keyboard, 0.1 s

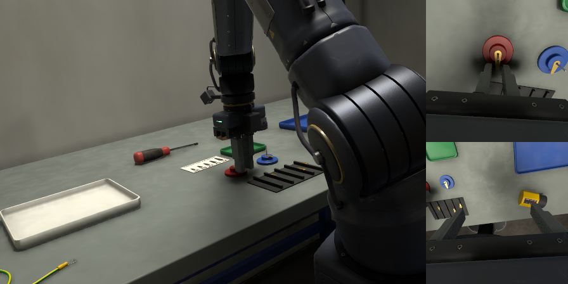R 257 55 949, 0 100 0, 84 0 54, 110. L 38 263 791, 0 100 0, 75 0 66, 17. Camera 288, -3 25 97, 99 11 0

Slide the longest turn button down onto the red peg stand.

L> r1
